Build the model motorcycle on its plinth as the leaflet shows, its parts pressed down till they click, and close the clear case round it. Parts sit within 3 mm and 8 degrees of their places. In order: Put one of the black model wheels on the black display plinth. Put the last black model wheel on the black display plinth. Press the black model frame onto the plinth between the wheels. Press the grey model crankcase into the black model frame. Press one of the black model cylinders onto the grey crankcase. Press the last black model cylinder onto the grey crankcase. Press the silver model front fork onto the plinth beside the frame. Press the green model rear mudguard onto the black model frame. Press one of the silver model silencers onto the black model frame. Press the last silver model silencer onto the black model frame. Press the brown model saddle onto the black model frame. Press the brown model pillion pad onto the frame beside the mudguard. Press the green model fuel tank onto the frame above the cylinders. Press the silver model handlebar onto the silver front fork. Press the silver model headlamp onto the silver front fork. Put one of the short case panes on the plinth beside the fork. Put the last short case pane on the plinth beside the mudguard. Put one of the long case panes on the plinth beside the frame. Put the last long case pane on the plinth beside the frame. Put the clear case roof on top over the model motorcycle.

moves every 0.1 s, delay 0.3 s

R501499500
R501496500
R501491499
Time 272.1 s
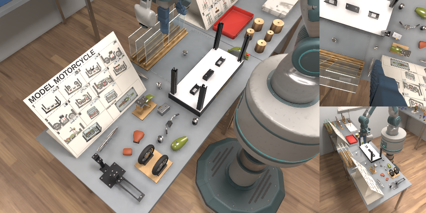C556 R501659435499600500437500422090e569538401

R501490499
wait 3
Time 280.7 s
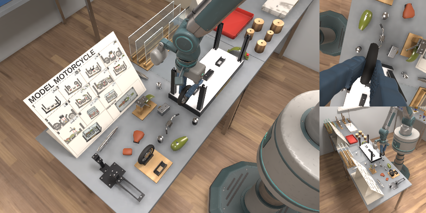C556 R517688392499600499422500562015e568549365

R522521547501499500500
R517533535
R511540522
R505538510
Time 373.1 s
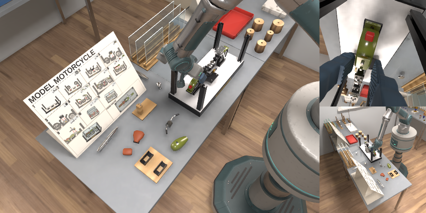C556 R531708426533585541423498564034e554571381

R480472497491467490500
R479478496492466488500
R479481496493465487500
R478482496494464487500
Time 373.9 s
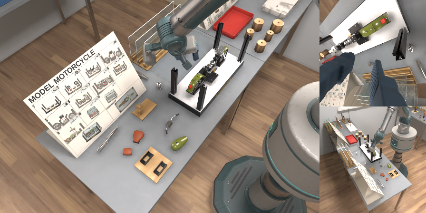C556 R517682424521587545404527492034e564557372

R480498493496464487500
R480500492497465487500
R480504491498466486500
R480506491499466485500
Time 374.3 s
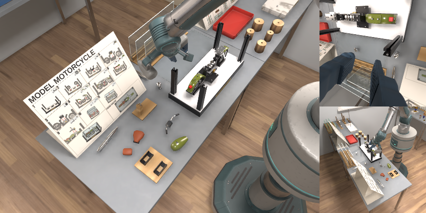C556 R508678421513586549429543444034e564556369

R480507491500465485500
R480506490500465486500
R481507489500465486500
R481508489501465486500
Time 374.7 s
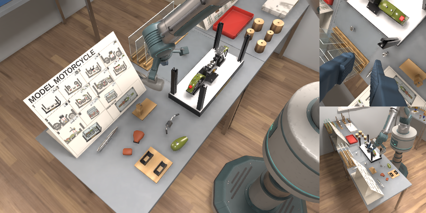C556 R498680418506586551476551417034e561559367

R481509488501465486500
R481509486501466486500
R482509486502466485500
R482509486503466485500
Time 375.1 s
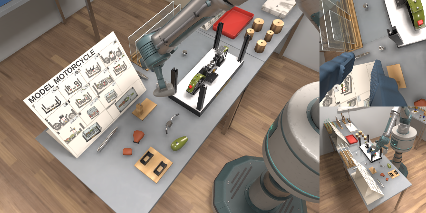C556 R489684413497585553532551420034e557562365

R482510486504466485500
R483510486505466486500
R483509485506466487500
R483509484506466487500
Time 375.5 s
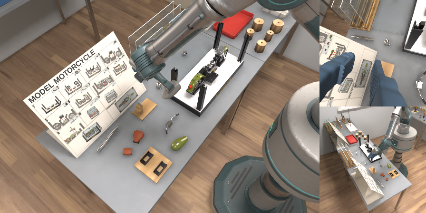C556 R481688407490585552577540450034e553566362

R483510483506466486500
R484511482506466486500
R485510482506467486500
R485509482506467486500
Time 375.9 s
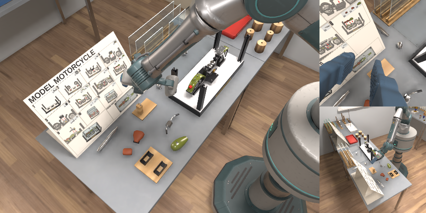C556 R472693401481583552597523499034e549570359

R485509481508467486500
R486509481509467487500
R486510481510467487500
R486509481510467488500
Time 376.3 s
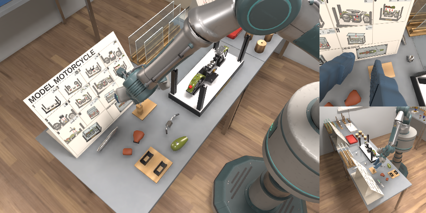C556 R465698393475584549588499548034e546574356

R487509480510467489500
R487509479509467489500
R488510478510467488500
R490509480510469488500
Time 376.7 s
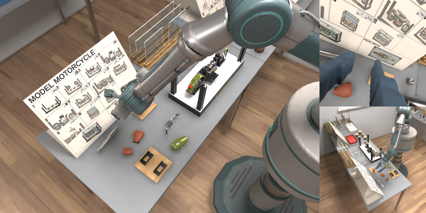C556 R458703385468582547552474581034e543579352

R494505487506481493500
hold
hold
hold
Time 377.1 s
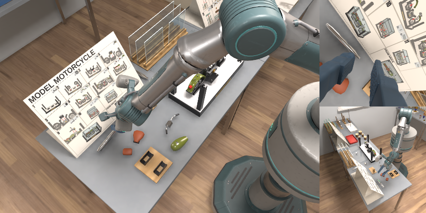C556 R452708376462582542503456590034e540583348

hold
hold
R497503491505486495500
R492507482511473490500
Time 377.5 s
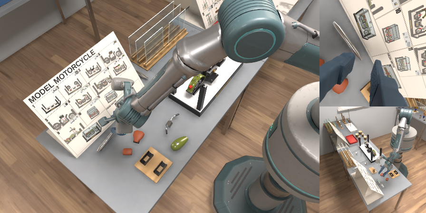C556 R452708374461582541498454589034e540584348

R489510478514468489500
R489510478515469491500
R490516480515470494500
R491522482514473497500
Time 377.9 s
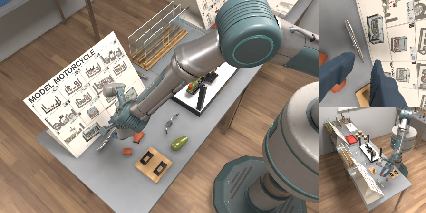C556 R449711369459582540471447580034e539586346

R495527488509483499500
R499525495503493500500
R501514500500498501500
hold
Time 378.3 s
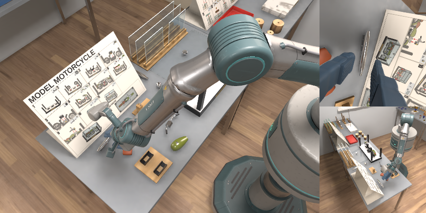C556 R444719361450577538439437548034e536593342

R502498500
hold
R501500501500500500484
R497506508500498500500
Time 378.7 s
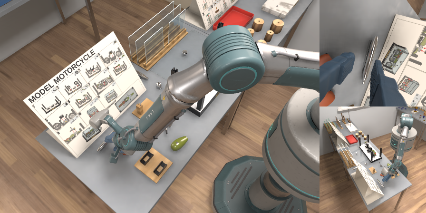C556 R444725361448577538438436545034e534599341

R493513514500497500500
R490518516
R489519512500498500500
R491514508
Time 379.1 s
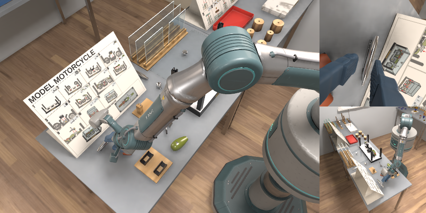C556 R443727363448577537437436544019e533600342

R495508504500500501500
R499503502
R500503501500500501483
hold
